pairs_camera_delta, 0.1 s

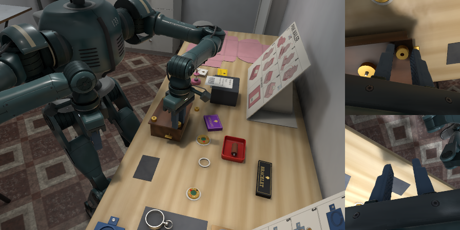R -217 73 714, -2 77 64, -51 -55 65, 31. L 20 25 857, -2 78 63, -60 49 -63, 26. Base. Camera 646, 2 -77 -63

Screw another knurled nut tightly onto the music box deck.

R: position x=+0 y=+0 z=+0 | L: position x=+0 y=+0 z=+0 rotation rx=+0.4 ry=-17.7 rz=-14.6 grip=-26 | base forward=+0 left=+0 turn_left=+0.0
